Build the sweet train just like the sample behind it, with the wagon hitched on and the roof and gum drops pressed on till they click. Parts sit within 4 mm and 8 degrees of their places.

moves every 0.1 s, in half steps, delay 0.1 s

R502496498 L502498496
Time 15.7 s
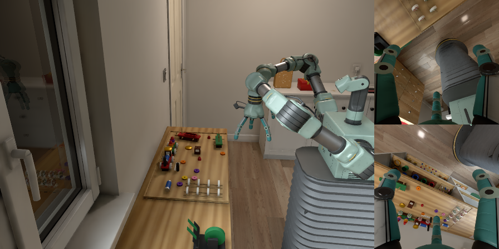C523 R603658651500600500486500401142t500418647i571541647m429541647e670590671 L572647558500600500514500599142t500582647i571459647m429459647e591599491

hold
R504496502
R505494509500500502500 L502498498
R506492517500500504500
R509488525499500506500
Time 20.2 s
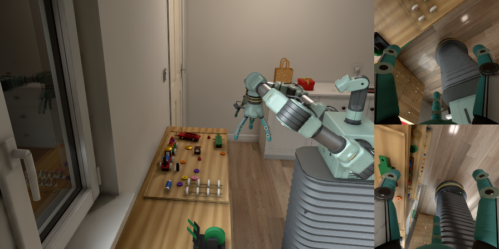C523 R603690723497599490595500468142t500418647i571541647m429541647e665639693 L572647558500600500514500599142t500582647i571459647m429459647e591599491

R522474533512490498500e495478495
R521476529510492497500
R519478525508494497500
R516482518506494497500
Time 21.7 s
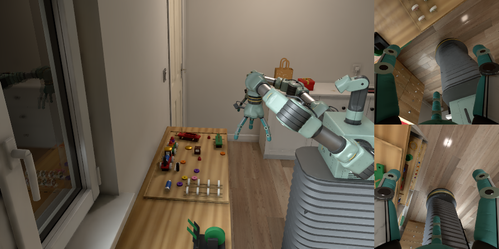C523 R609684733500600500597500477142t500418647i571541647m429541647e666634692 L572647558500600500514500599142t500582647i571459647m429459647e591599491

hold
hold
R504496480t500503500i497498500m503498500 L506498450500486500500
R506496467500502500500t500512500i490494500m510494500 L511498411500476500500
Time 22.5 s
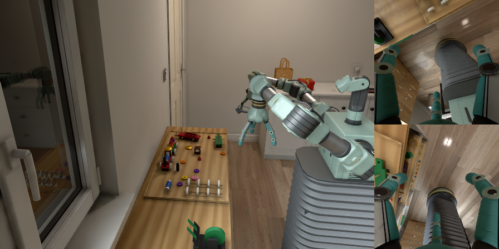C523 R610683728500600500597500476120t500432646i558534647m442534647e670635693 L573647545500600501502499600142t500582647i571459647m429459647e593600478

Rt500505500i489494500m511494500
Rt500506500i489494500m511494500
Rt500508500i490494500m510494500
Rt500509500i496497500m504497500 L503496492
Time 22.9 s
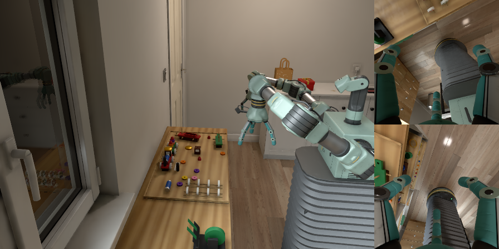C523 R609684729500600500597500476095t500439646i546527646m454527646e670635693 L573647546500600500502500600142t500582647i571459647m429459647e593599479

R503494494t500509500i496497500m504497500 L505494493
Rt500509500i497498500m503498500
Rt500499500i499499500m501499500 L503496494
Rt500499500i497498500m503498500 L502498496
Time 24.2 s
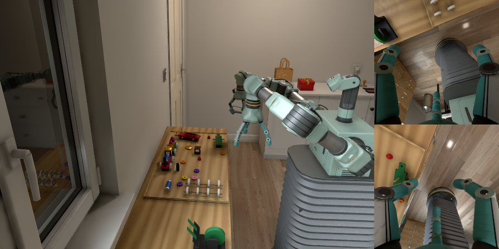C523 R575683729500600500599500488076t500452646i539522647m461523647e639635701 L562647543500600500490500599142t500582647i571459647m429459647e589599479

Rt500502500 B552466563
B552467562
B548469558
B542473551
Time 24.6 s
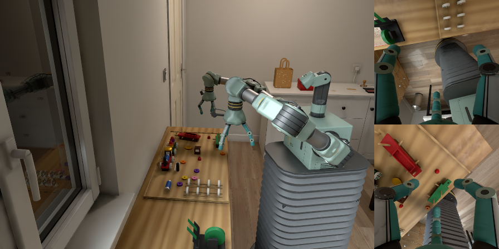C523 R529684724500600500600500504076t500454647i540523647m460523647e603635706 L546647538500600500474500596142t500582647i571459647m429459647e585599479

B533478541
B523484528
B511492514
hold
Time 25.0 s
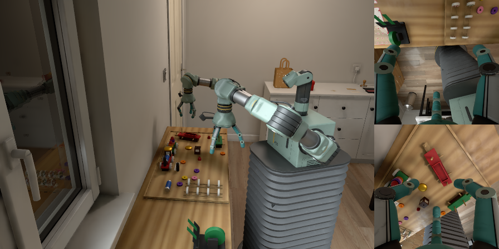C523 R499684716501600500599499515076t500454647i540523647m460523647e572635707 L536647533500600500463500593142t500582647i571459647m429459647e581599478

hold
hold
hold
hold
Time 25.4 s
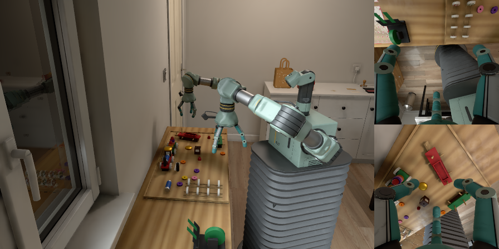C523 R501683716500600500599500515076t500454647i540523647m460523647e570635707 L538646533499600500463500593142t500582647i571459647m429459647e581599478

hold
hold
hold
hold
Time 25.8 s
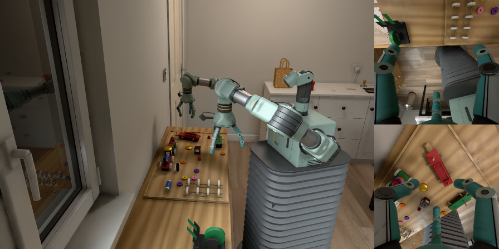C523 R500684716500600500599500515076t500454647i540523647m460523647e569635706 L536647533500600500463500593142t500582647i571459647m429459647e581599479

hold
hold
R504498502 L511498479500494500500
R505504505 L526498457500486500500
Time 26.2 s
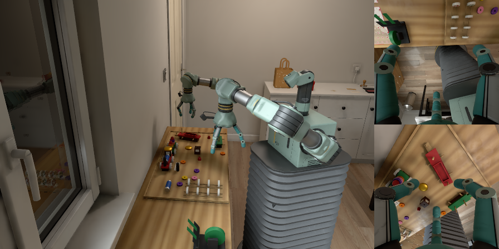C523 R500683716500600500599500515076t500454647i540523647m460523647e569635706 L537647533500600500463500593142t500582647i571459647m429459647e581599479

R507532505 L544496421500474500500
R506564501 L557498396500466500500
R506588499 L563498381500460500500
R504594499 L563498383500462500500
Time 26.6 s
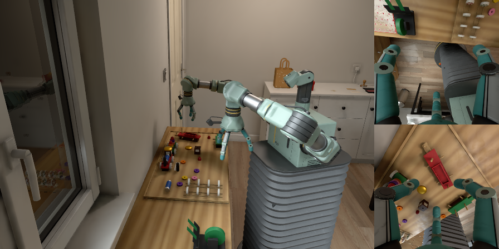C523 R500691717500600500599500515076t500454647i540523647m460523647e570638707 L544647519500600500449500586142t500582647i571459647m429459647e589600469

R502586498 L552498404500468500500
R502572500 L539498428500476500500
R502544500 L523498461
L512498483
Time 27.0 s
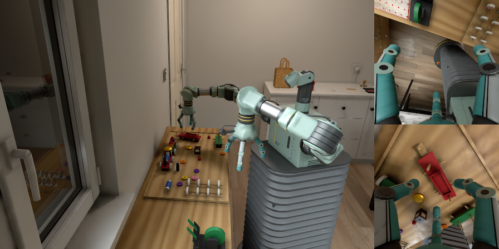C523 R501706717500600500599500515076t500454647i540523647m460523647e571644708 L552647502499600500433499574142t500582647i571459647m429459647e602603456

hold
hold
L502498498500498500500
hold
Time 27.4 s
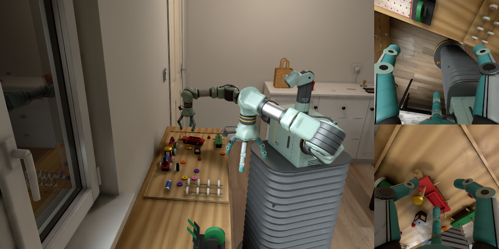C523 R500708717500600500599500515076t500454647i540523647m460523647e571644708 L553647501500600500433500574142t500582647i571459647m429459647e604604454

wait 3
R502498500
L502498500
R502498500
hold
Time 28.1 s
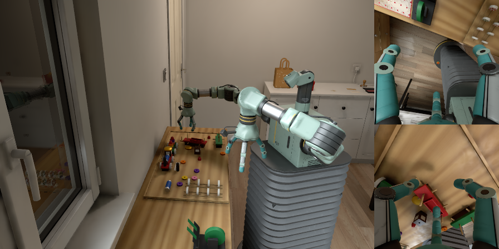C523 R500708717500600500599500515076t500454647i540523647m460523647e571644708 L553647501500600500432500573142t500582647i571459647m429459647e604604455

hold
R513488477 L515498476500492500500
R524482453 L528498451500484500500
R541480416 L545498417500472500500
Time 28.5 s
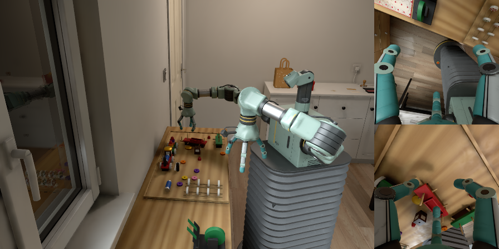C523 R502707714500600500599500515076t500454647i540523647m460523647e573645709 L554647498500600500429500570142t500582647i571459647m429459647e607604453

R551484396502498500500 L555498396500464500500
R549496399 L555498400500466500500
R538504422500498500500 L544498419500472500500
R522508456 L526498455498484500500
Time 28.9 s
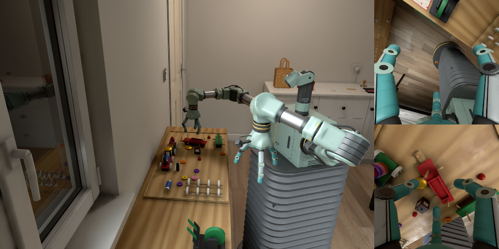C523 R509706699500600501599500516076t500454647i540523647m460523647e578647712 L563647483500600501417499556142t500582647i571459647m429459647e618608446

L510498481498492500500
hold
hold
hold
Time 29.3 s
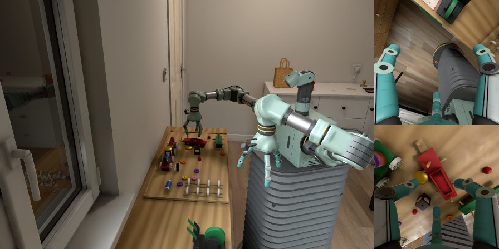C523 R510707695500600501599500516076t500454647i540523647m460523647e579647713 L564647479500600500414500552142t500582647i571459647m429459647e622609444

R504520500
R504542500 L504500497
R504558502 L505500495500498500500
R502556500498500500500 L505498493
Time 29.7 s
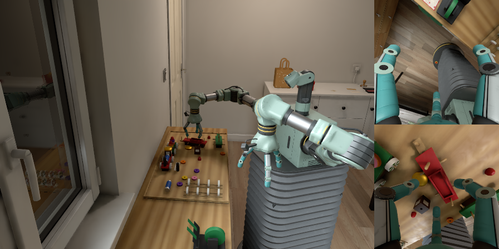C523 R511712695500600500599500516076t500454647i540523647m460523647e579648713 L565647479500600500414500552142t500582647i571459647m429459647e622609444

R502552500 L507498489500496500500
R502546498t500504500i496498500m504498500 L510498487
R502530498t500512500i490494500m510494500 L510498485500496500500
R502514498t500512500i490494500m510494500 L510498485500494500500
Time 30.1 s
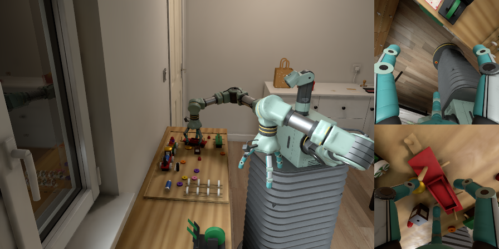C523 R511722696501600500599500516072t500456647i538522647m462522647e578649712 L566647477500600500413500550142t500582647i571459647m429459647e624609444

R502504498t500502499i497498499m504498499 L510498483500494500500
Rt500504499i492495498m507496498 L512498481500494500500
R502502500t500509497i485491495m513494496 L513498479500494500500
Rt500512497i483490495m515493496 L515498480500492500500
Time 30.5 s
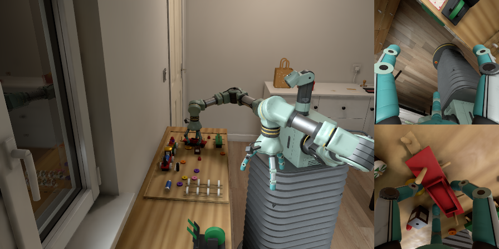C523 R511723695500600500599500516057t500463646i533519646m469516646e578650712 L567647474500600500412500547142t500582647i571459647m429459647e626610443

Rt500513497i481489494m515495496 L515498480500492500500
R502494500i480488494m513499497 L515498478500492500500
R502470498i482488494m511501497 L513498477500492500500
R505442493500504500500i482487494m511502497 L513498477500492500500
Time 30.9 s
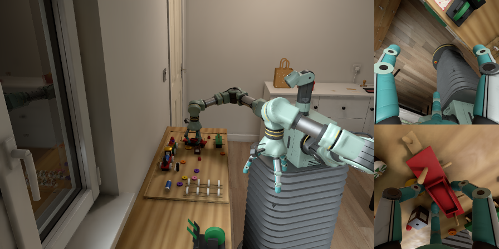C523 R511723696501600500599500516049t500469645i533520647m474511645e578650712 L569647470500600500409500542142t500582647i571459647m429459647e629612442

R510420467500516500500 L515498478500492502500
R518418438500532500500t500507498i482486494m511503498 L515498478500494502500
R526440402500552500500 L515498478500494500500
R531468377500566500500m511504498e477482487 L513500477500494500500
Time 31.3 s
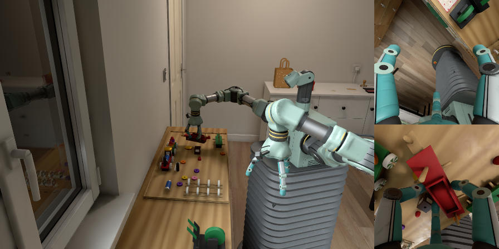C523 R512711689500600500600500504049t500469645i534519647m475512645e579648713 L571647467499600500408500538142t500582647i571459647m429459647e632613441

R535490363500574500500t500508497i479489493m510496496e464478481 L513498479500492500500
R536496359500576500500 L512498481500492500500
R538498360500578500500 L512498481500494500500
R540500360498578500500t500506498i481488494m510500497 L510498483500494500500
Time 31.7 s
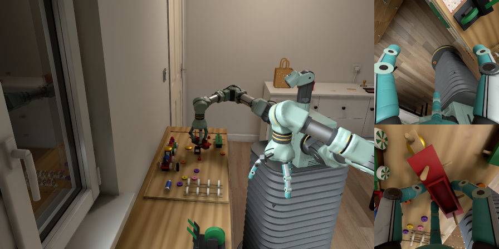C523 R519709662500600500589500455047t500471645i533520647m475508644e571644709 L573647463500600500406500533142t500582647i571459647m429459647e635614440

R538500360498578500500 L510498485
R537502362498578500500m511502497 L510498487500496500500
R535512367498574500500e414490433 L509498489500496500500
R533526383498566500500 L507498491
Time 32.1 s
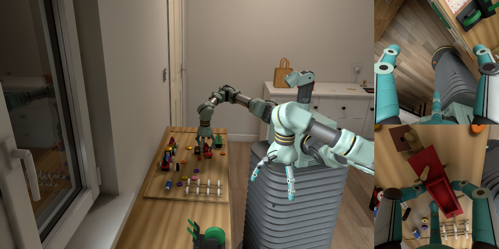C523 R525710639500600500563501422047t500471645i534520647m476509644e561643702 L574647460500600500405500531142t500582647i571459647m429459647e636614440

R522544420498546498500t500506498i481487493m511503497 L507498495
R513554457498526500500 L504496497500498500500
R506542487 L504496500
hold
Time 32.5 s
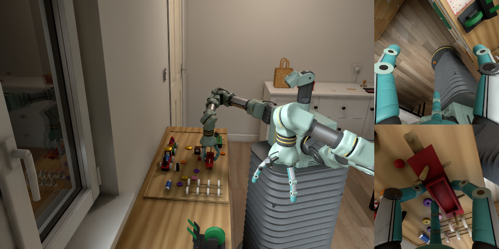C523 R528718626500600500541500409047t500471645i534519647m476509644e549644692 L575647459500600500405500530142t500582647i571459647m429459647e637615439

hold
R502496502
Ri480487493m511504497
hold
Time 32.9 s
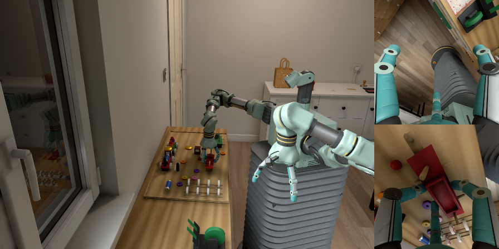C523 R528720626500600500540500408047t500471645i534519647m476509644e549646692 L575647459500600500404500529142t500582647i571459647m429459647e637615439

hold
hold
R500498504 L502498502
hold
hold
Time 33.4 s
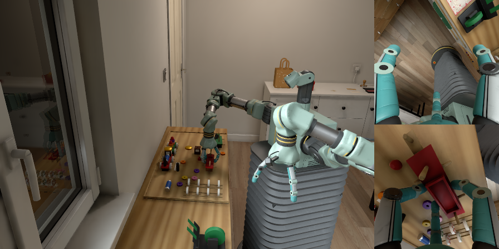C523 R528720626500600500540500408047t500471645i535519647m477510644e549646692 L575647459500600500404500529142t500582647i571459647m429459647e637615439

hold
R502504500501498494500
R500512500503498492500i480487493m511504498
R500516500503498492500
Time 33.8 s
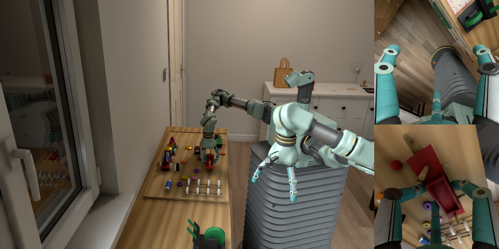C523 R528720626502600500541499409047t500471645i535519647m477510644e549646692 L575647459500600500404500529142t500582647i571459647m429459647e637615439

R500516500t500505499i485490496m508503499
R502512500t500502500i494497499m503501499
Rt500499500i500501500m499500500 L504496502
Rt500498500i501501500m498501500
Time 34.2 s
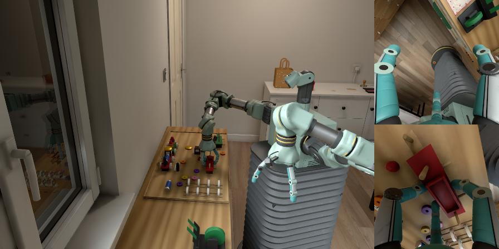C523 R528724626504600501541499409048t500471645i536520647m477510644e547648690 L575647459500600500404500529142t500582647i571459647m429459647e637615439

Rt500496500i502501500m497502500
R502496500t500495500i503501500m496503500
R502492500t500490501i505503499m488509501
Ri503502499m490509502
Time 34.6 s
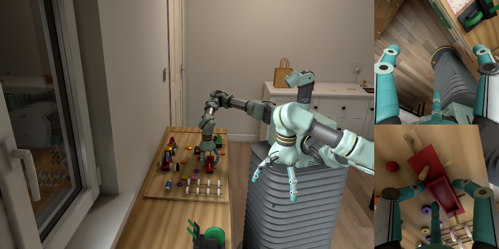C523 R528723626504600501541499409059t500464645i540522647m471513644e547647690 L575647459500600500404500529142t500582647i571459647m429459647e637615439

Rt500494501i499501500m492507502
Rt500497501i496499500
Rm498502500
Ri498499500m499501500
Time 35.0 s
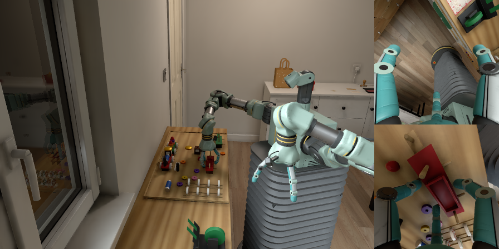C523 R528723626504600501541499409069t500458646i539522647m464520646e547647690 L575647459500600500404500529142t500582647i571459647m429459647e637615439

R500492502m499501500
R502468502
R501438504500496500500
R504412515498482500500
R508404531498464500500t500496500i502501500m497502500
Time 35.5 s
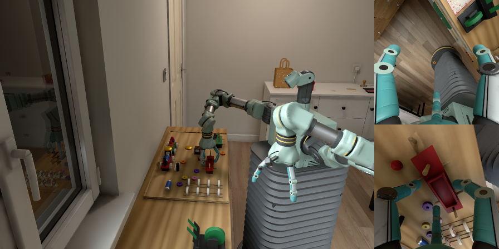C523 R528716626504600501543499410070t500457647i537522647m463521646e549643692 L575647459500600500404500529142t500582647i571459647m429459647e637615439

R514424552498440500500
R516454566498420500500t500497500e556478549
R517480577498410500500e562494552
R516492579496406500500e566506553
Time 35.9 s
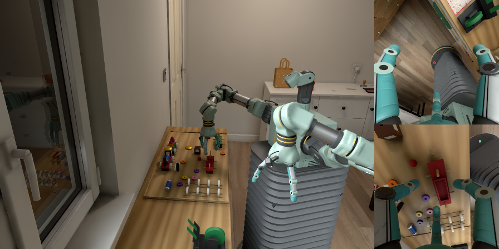C523 R529705634503600501568498427075t500454647i539522647m461522646e556639698 L575647459500600500404500529142t500582647i571459647m429459647e637615439

R516498579496406501500e568514549
R516498579498404502500
R516498579498404502500
R516496579500404500500
